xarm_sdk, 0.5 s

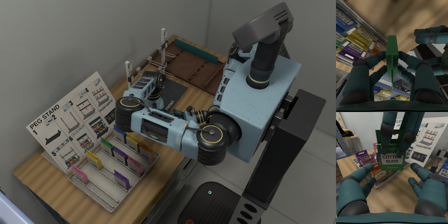R 374 10 935, 69 69 -21, 71 -71 0, 76, tips 18 -46 131, 19 46 131, -19 46 131, -19 -46 131. L 419 53 973, -18 19 -96, -71 -70 0, 17, tips 19 17 131, 19 -16 131, -19 -16 131, -19 18 131. Base. Camera -84 669 2015, 36 -52 -77, -82 -58 0
right.set_servo_cartesian([373.9, 10.4, 935.0, -179.9, -77.9, 45.0])
right.set_gripper_position(578)
right.move_thumb(18.2, -46.0, 131.1)
right.move_index(18.6, 46.1, 131.1)
right.move_middle(-18.6, 45.9, 131.1)
right.move_ring(-18.6, -45.8, 131.3)
left.set_servo_cartesian([418.7, 52.7, 973.3, -179.9, 15.2, -45.2])
left.set_gripper_position(131)
left.move_thumb(18.6, 16.9, 130.7)
left.move_index(18.6, -16.5, 130.8)
left.move_middle(-18.6, -15.7, 131.0)
left.move_ring(-18.6, 17.6, 131.1)
base.move(0.0, 0.0, 0.0)

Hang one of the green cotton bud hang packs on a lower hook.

right.set_servo_cartesian([405.4, 42.3, 936.6, -177.8, -79.1, 44.6])
right.set_gripper_position(606)
right.move_thumb(18.2, -48.0, 131.1)
right.move_index(18.6, 47.2, 131.1)
right.move_middle(-18.6, 47.0, 131.1)
right.move_ring(-18.6, -46.9, 131.3)
left.set_servo_cartesian([418.8, 52.8, 973.3, -179.9, 15.3, -45.2])
left.set_gripper_position(19)
left.move_thumb(18.6, 10.4, 128.7)
left.move_index(18.6, -7.6, 127.6)
left.move_middle(-18.6, -5.8, 127.2)
left.move_ring(-18.6, 7.2, 127.7)
base.move(0.1, 0.0, 0.0)
